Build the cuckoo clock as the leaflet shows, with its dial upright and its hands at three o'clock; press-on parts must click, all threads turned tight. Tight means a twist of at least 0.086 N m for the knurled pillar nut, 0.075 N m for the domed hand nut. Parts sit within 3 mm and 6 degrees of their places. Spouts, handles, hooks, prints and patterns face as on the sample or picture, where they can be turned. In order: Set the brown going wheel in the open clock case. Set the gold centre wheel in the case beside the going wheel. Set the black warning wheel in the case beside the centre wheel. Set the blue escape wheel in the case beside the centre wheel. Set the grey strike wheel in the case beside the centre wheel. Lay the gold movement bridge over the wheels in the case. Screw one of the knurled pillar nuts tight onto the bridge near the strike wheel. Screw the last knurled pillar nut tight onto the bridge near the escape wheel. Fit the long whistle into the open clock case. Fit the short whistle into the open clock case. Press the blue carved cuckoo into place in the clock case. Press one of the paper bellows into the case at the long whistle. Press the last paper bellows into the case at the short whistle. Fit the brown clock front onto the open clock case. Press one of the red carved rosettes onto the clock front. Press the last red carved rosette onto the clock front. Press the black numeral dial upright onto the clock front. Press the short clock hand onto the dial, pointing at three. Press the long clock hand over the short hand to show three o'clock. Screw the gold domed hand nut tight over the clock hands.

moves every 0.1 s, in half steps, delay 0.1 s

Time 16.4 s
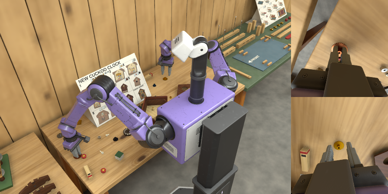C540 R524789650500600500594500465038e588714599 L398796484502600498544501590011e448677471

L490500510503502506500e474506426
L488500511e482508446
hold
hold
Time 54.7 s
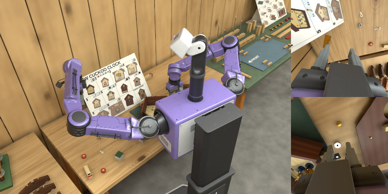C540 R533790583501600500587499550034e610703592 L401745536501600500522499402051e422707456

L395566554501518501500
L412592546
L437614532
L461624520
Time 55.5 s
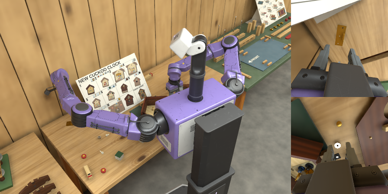C540 R533790583501600500587499550034e610703592 L380770546501600500509500400051e421715474

L500598500
L500578500
L500548500
L501526499
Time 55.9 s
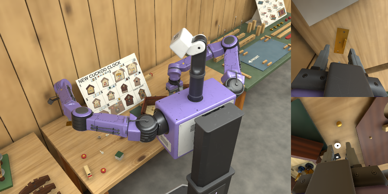C540 R533790583501600500587499550034e610703592 L380786546500600500510500400051e421720474

hold
hold
hold
hold
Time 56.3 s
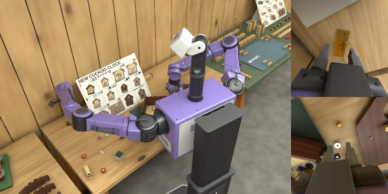C540 R533790583501600500587499550034e610703592 L380790546500600500509500400051e421721474

R497510494500500503500 L501516499499498499500
R495522488 L504532496499496499500
R495532488 L504546496
R496534493 L503546497
R497526497 L501536499
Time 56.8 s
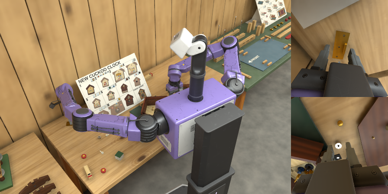C540 R533792582500600500587500550034e609704592 L380793546500600499511499401051e421722474

R499516499
hold
R500502500
hold
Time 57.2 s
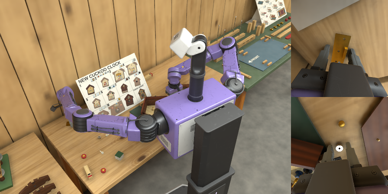C540 R532796581500600500587500550034e608706593 L380798546500600499511499401051e421724475

R500500500500500500466
hold
hold
hold
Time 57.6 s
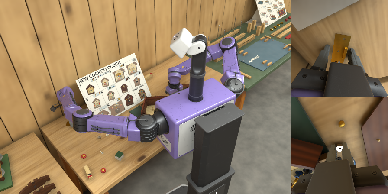C540 R532796581500600500587500550017e608706593 L380798546500600500511500401051e421724475

L500502500500500500460
L500502500500500500460
R500500500 L500502500500500500465
hold
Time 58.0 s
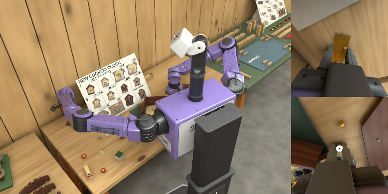C540 R532796581500600500587500550017e608706593 L380798546500600500511500401035e421724475

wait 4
R500476500 L500478500
R499452501 L500452500
R498428510500502500500 L500420500e499478487
R501418524500506500500 L501398499
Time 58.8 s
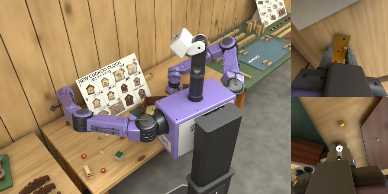C540 R532793582499600500587500550017e609705592 L380796546500600500511499401035e421723474

R499414555500512500500 L501384499
R497414588500518500500 L500376500
R495420609500522500500 L500364500
R495428617500524500500 L501356501
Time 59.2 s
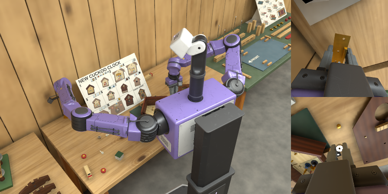C540 R532781588499600500589501546017e612700590 L380780545500600500511500401035e421718472

R496442602500520500500 L511350498e510450502
R497456579 L524354494e510452496
R500472550500508500500 L549364488
L570380481
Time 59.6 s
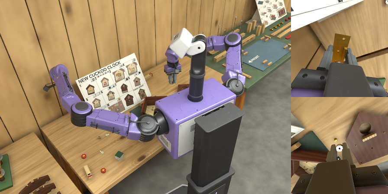C540 R531771604499600499593501536017e612698589 L381758545500600500511500401035e422711472

L590414476
L604450474
L621488472
L634514471
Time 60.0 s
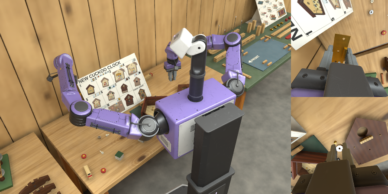C540 R531769607499600500594501534017e612697589 L393743543500600500511500401035e423705466

L645530471499502499500
L654538471499512499500e497520450
L657540474499542499500e496528463
R500500500 L658542479499578499500e495526477
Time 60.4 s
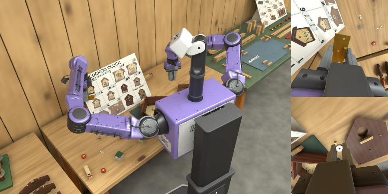C540 R531769607499600500594501534017e612697589 L413745538499600500510500401035e423706456

L656542483500608497500
L656542488500624497500
L656542494500628497500
L657542498499630499500
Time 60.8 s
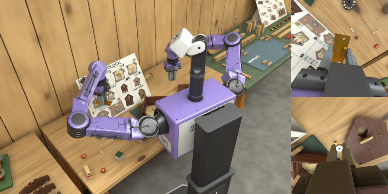C540 R531769607499600500594501534017e612697589 L436751536499600500466500406035e422709454

L657542504499632499500
L657542507499632499500e499500578
L657542513500632497500
L656542518500632497500
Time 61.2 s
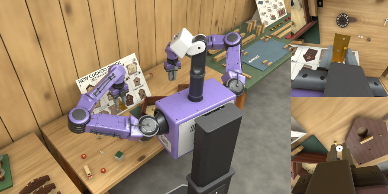C540 R531769607499600500594501534017e612697589 L459757536499600499415499448035e422708461

L656542524500632497500
L656542527500632497500e528516638
L656542529500632497500e536528644
L655542531500628497500
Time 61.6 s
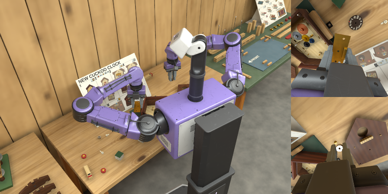C540 R531769607499600500594501534017e612697589 L481763539498600500401498513035e424708479

L649540533500610497500
L640538533500586497500
L618532527500554497500
L591524522e553524577
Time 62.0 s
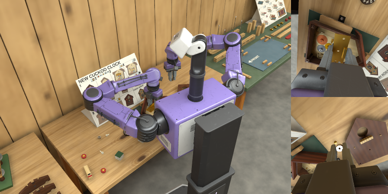C540 R531769607499600500594501534017e612697589 L503769544498600500425499567035e432712501

L558516512e535516547
hold
hold
hold
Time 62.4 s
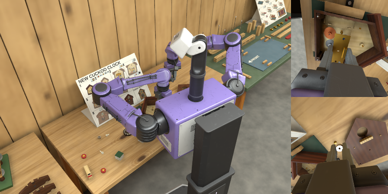C540 R531769607499600500594501534017e612697589 L514772547499600500434499575035e439715510

hold
hold
L504506502500502497500
L504512502
L504516502
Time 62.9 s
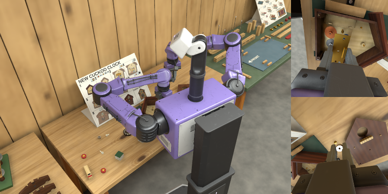C540 R531769607499600500594501534017e612697589 L515773547500600500434500575035e439715511

L501518501
hold
L500508500
hold
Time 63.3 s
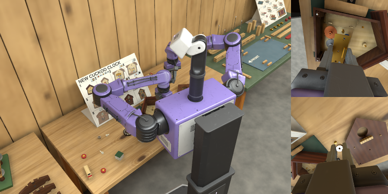C540 R531769607499600500594501534017e612697589 L515775547501600500435500576035e439717511

hold
hold
L500516500
L500534500
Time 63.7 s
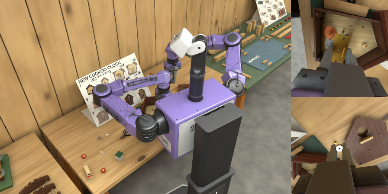C540 R531769607499600500594501534017e612697589 L515776547501600500435500576035e439717511

L500552500
L500562500
L500560500e501544504
L501552499500500500510
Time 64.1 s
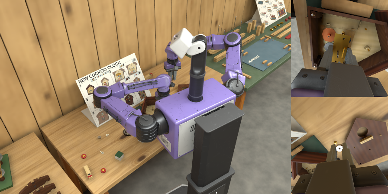C540 R531769607499600500594501534017e612697589 L515783547501600500435501576035e439721512

L501534499500500500507
hold
hold
L500498500
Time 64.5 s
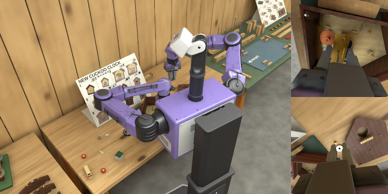C540 R531769607499600500594501534017e612697589 L515789547501600500435501576042e439726512

L500476500
L500450500
L500422500
L499406499e502438493
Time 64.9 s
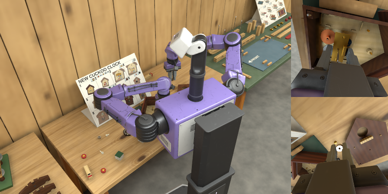C540 R531769607499600500594501534017e612697589 L515785547501600500435501576042e439724512

L490410495500492500500e492444483
L475428491500482500492
L447456481500460500500
R499500496500498500500 L416482472500436500500
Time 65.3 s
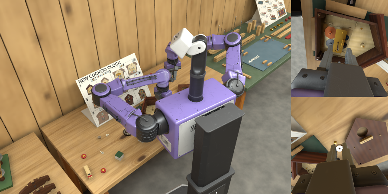C540 R531769607499600500594501534017e612697589 L514772546501600500431500573034e438715510

R496500479501492499500 L387504464500414500500
R492498453501484499500 L369518456500398500500e428498370
R487496419501472499500 L357526453500390500500e431512356
R483496390500462500500 L353532451499388501500
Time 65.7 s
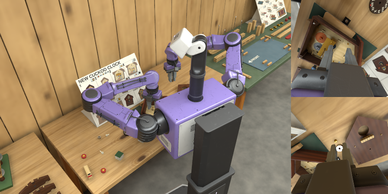C540 R531769604500600500592500539017e612697589 L497772541501600501407500537034e429712496

R480496371500454500500 L352534450499386501500
R481496359500452500500 L352536450499386501500
R480496355499450499500 L352536447499386501500
R480494352499448499500 L352536447499384501500
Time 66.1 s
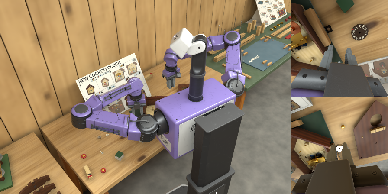C540 R528769585500600501581500558017e610694588 L475777534501600501402501479034e421715473

R480498352499448499500 L353536443499384501500
R481502356499450499500 L354536440499384501500
R483512376499462501500 L355536438499386501500
R487524398499472501500 L355536438499388501500
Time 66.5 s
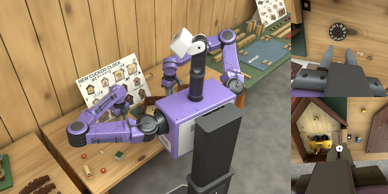C540 R524768563500600501563499578017e602691587 L453782526501600501431501428034e421720451

R491544432 L358536441499396501500
R494562462 L367534446499410501500
R498568483 L388528454499438501500
R500562494 L415522464
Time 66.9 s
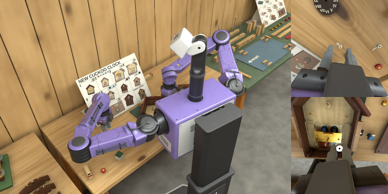C540 R523775552500600501556499583017e594692588 L433787518501600501477501403034e425726435

R501542499 L447514478
L472506488
hold
L496500498
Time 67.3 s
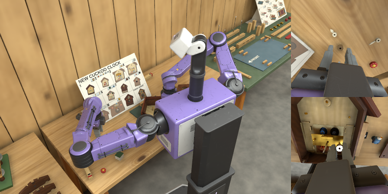C540 R523781552500600500556500583017e591695589 L424790514500600500487500401034e427728430

hold
hold
R499508501
R497516503499500499500
R497524503
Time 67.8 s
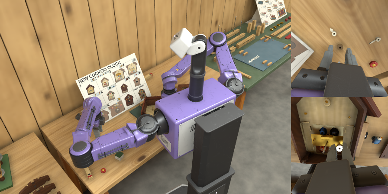C540 R523782552500600500556500583017e591695589 L423790514500600500487500401034e427728430

R499524501
R500518500
R500510500
hold
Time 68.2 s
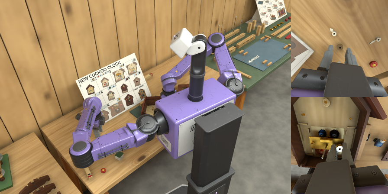C540 R522785552500600500556500583017e590697590 L423790514500600500487500401034e427728430

hold
R500504500500548500500
R499504499500598500500
R499504499500640500500
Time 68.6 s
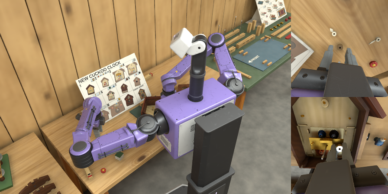C540 R522785552500600500563500578017e590697590 L424790514500600500487500401034e427728430

R497504500500660500500
R497504500500666500500
R497504500500668500500
R497504500500668500500
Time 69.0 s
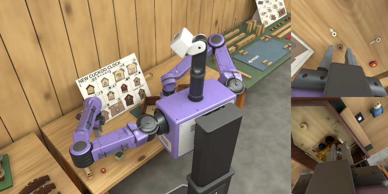C540 R523785552500600500600500509017e590699590 L424789514500600500487500401034e427728430

R496504501500668500500
R496504501501670501500
R496504501501670501500
R497504503501670501500e507532510
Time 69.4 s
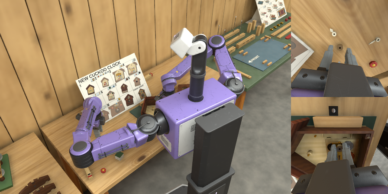C540 R523785552500600500572499430017e591702592 L424789514500600500487500401034e427728430

R496504504501670501500
R496504504501670501500
R498504504501670501500
R498504504501670501500
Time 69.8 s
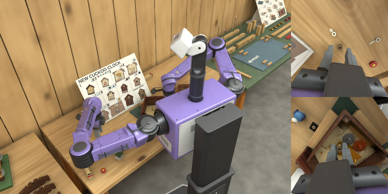C540 R522785552500600500492500400017e592706593 L424789514500600500487500401034e427728430

R498504504501670501500
R500504503500670500500
R500504503500670500500
R501504504500670500500
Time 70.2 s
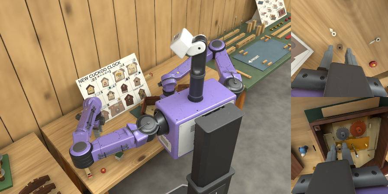C540 R522785552500600500419500442017e592710594 L424789514500600500487500401034e427728430

R503504503500664500500
R503504503500638500500
R503504503500606500500
R503504503500580500500
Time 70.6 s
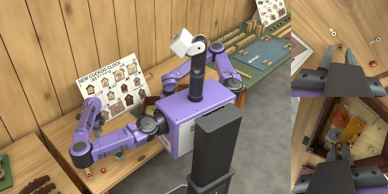C540 R522786552500600500402500518017e593715595 L423790514500600500487500401034e427728430

R501504501501566499500
R503504500501560499500
R503504500501562499500
R503504500500588500500
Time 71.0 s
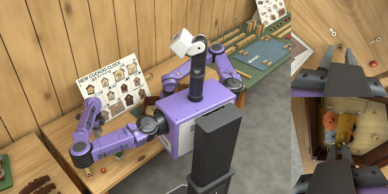C540 R522786552500600500414500551017e593717595 L423790514500600500487500401034e427728430

R503504500500612500500
R503504500500600500500
hold
hold
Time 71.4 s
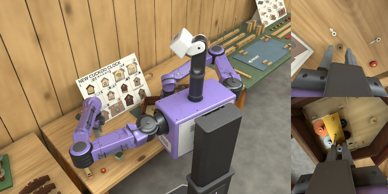C540 R522786552500600501448499586017e593720596 L423790514500600500487500401034e427728430

R503504500499512499500
hold
hold
R503502500499502499510
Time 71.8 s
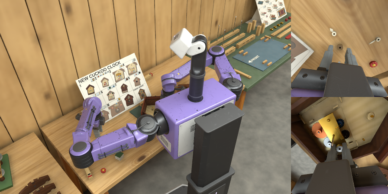C540 R522786553500600501456499590017e593721596 L423790514500600500487500401034e427728430

R503500500499492499509
R503498500499454499500
R501498501499408499500
R500498500500368500500
R500498500500348500500
